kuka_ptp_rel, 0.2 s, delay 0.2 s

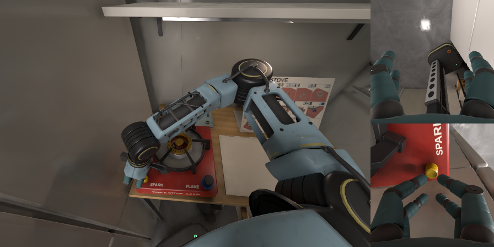R joints 103 23 -103 123 82 -65 -41, 358 32 961, 18 24 -95, -79 61 0, 15, tips 19 -15 131, 19 16 131, -19 14 131, -19 -15 131. L joints 77 142 -47 133 -62 109 -34, 156 461 1132, -5 7 -100, 83 -55 -8, 112, tips 19 66 131, 19 -66 131, -19 -66 131, -19 66 131. Torso joints 697. Base. Head -26 45. Camera 124 -34 1399, 63 -31 -71, -44 -90 0

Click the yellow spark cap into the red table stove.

R: GRIP(1.2)
R: SET_thumb({thumb_x 0.0, thumb_y 2.6, thumb_z 0.1})
R: SET_index({index_x 0.0, index_y -2.7, index_z 0.0})
R: SET_middle({middle_x 0.0, middle_y -3.9, middle_z 0.0})
R: SET_ring({ring_x 0.0, ring_y 3.3, ring_z 0.0})
